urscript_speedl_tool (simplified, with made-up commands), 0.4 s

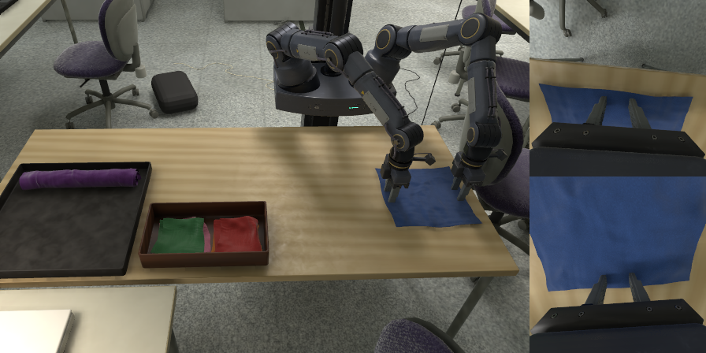R 408 914 936, 0 100 0, 5 0 -100, 40. L 629 914 947, 0 100 0, 4 0 -100, 40. Base. Camera 927, 1 67 74, 100 -1 0

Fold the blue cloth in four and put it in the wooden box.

right: speedl(in_tool([-0.002, 0.002, 0.001, -0.01, 0.00, -0.01]), a=5)
right: rq_move(182)
left: speedl(in_tool([0.001, 0.000, 0.001, 0.00, 0.00, 0.00]), a=5)
left: rq_move(186)
set_base([0.000, 0.000, 0.000])
